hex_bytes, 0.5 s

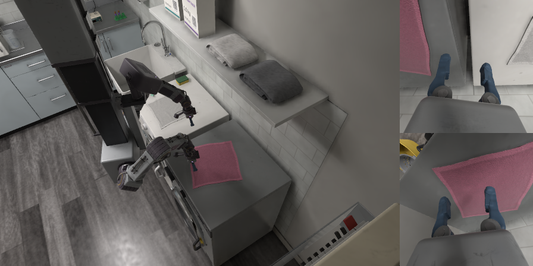R -116 1262 835, 12 99 2, -16 0 99, 64. L -138 1262 1176, 12 99 2, -17 0 99, 56. Base. Camera 2241, -5 76 64, 100 7 0

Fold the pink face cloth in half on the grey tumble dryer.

8B86139BF81340581383F98240D99A7F940780D853800800800
